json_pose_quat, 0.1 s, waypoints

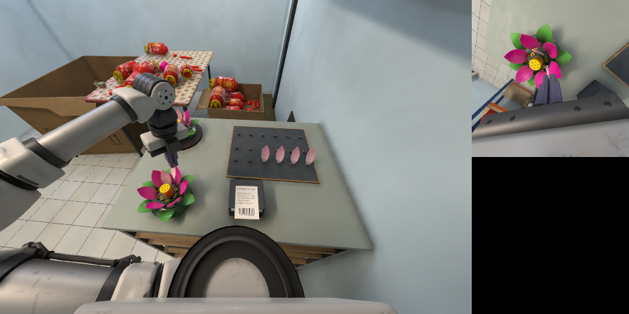R 551 198 177, -9 11 -99, 67 -73 -14, 2. Base. Head 0 50. Camera 246 0 569, 64 0 -77, 0 -100 0
{"arm": {"position": [0.551, 0.198, 0.177], "rotation": [0.066, -0.928, -0.365, 0.025], "gripper": 0.002}, "base": [0.000, 0.000, 0.000], "head": [0.000, 0.874]}

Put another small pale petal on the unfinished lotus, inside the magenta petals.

{"arm": {"position": [0.545, 0.212, 0.134], "rotation": [0.068, -0.934, -0.349, 0.024], "gripper": 0.000}, "head": [-0.003, 0.872]}
